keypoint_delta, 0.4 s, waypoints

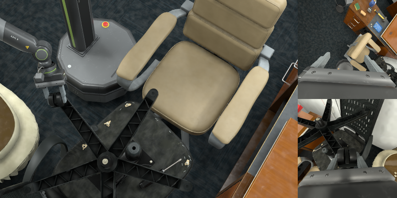R -284 1453 581, 19 76 -62, -98 17 -10, 49. L 513 1047 1522, 24 94 -23, -2 -23 -97, 110. Camera 2478, 5 92 38, 100 -5 0

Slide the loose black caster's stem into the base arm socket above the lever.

R501491500488501496507497498 L501500500
